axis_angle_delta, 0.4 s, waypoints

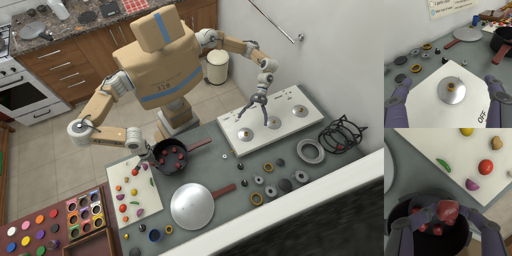R 348 -326 935, 0 -1 -100, -89 -46 0, 33, tips 0 -25 145, 0 24 146. L 473 271 984, 49 -69 -53, -82 -58 0, 126, tips 0 75 146, 0 -74 147. Base. Camera 798 -250 1970, -43 19 -88, 54 84 -8

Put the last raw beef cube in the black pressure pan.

right position: 3.8 5.7 -4.7; rotation: 0.03 0.00 1.00 13.5; gripper: 1.8; thumb: 0.0 0.9 -0.3; index: 0.0 -1.4 -0.4
left position: 0.0 0.1 0.0; rotation: -0.80 0.51 -0.32 0.1; index: 0.0 0.0 0.0
base: 0.0 0.0 0.0
